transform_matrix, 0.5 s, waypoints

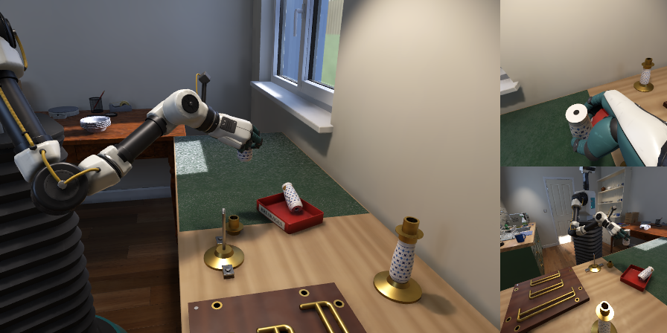R 543 -366 236, 63 40 -67, 53 -85 0, 34, tips 15 21 124, 24 69 125, 6 71 125, -10 43 55, -22 42 51. Base. Camera -54 -1062 526, 62 69 -37, 75 -66 2
matrix: 0.563 0.535 0.630 0.543 0.358 -0.845 0.398 -0.366 0.745 0.002 -0.667 0.236; gripper: 0.034; thumb: 0.015 0.021 0.124; index: 0.024 0.069 0.125; middle: 0.006 0.071 0.125; ring: -0.010 0.043 0.055; little: -0.022 0.042 0.051
base: 0.000 0.000 0.000

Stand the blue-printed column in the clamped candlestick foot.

matrix: 0.559 0.535 0.633 0.537 0.356 -0.845 0.399 -0.367 0.748 0.002 -0.663 0.239; gripper: 0.019; thumb: 0.018 0.044 0.118; index: 0.022 0.059 0.122; middle: 0.006 0.060 0.122; ring: -0.010 0.043 0.056; little: -0.021 0.042 0.051
base: -0.083 -0.027 -0.185
